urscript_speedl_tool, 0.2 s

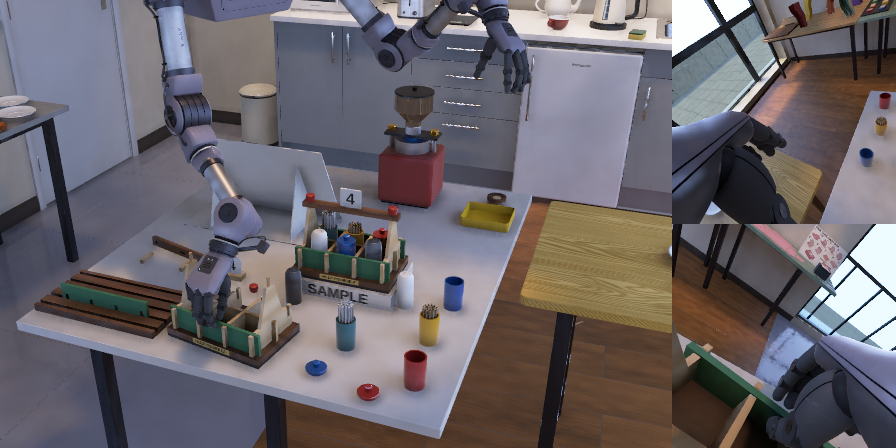R -266 888 1345, -2 100 -3, -49 -4 -87, 16, tips 15 31 124, 22 63 126, 5 63 125, -11 40 64, -27 38 57. L 375 488 1756, -18 98 -4, -54 -7 84, 96, tips 15 12 123, 26 -105 124, 5 -106 125, -16 -106 122, -40 -102 103. Base. Camera 966, 0 44 90, 100 1 0

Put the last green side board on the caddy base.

speedl(in_tool([-0.047, 0.008, -0.141, 0.00, 0.01, -0.04]), a=5) # right
rq_move(213) # right
set_thumb([0.000, 0.000, 0.000]) # right
set_index([0.000, 0.000, 0.000]) # right
set_middle([0.000, 0.000, 0.000]) # right
set_ring([0.001, -0.003, 0.007]) # right
set_little([0.001, -0.003, 0.006]) # right
speedl(in_tool([0.000, 0.000, 0.000, 0.00, 0.00, 0.00]), a=5) # left
rq_move(0) # left
set_thumb([0.000, 0.000, 0.000]) # left
set_index([0.000, 0.000, 0.000]) # left
set_middle([0.000, 0.000, 0.000]) # left
set_ring([0.000, 0.000, 0.000]) # left
set_little([0.000, 0.000, 0.000]) # left
set_base([0.000, 0.000, 0.00])
